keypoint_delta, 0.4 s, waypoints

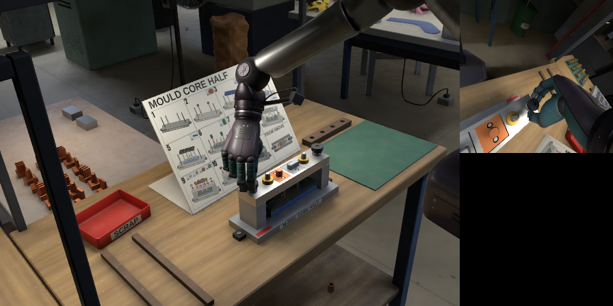R 14 574 854, 0 100 1, -27 1 -96, 27, tips 15 23 124, 24 66 125, 7 64 126, -10 40 66, -21 39 60. Base. Camera 702, -3 50 86, 100 6 0

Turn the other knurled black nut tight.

R501500501511500464488499536t503527492i498487496m499489494r500500495l500500497 B500500500
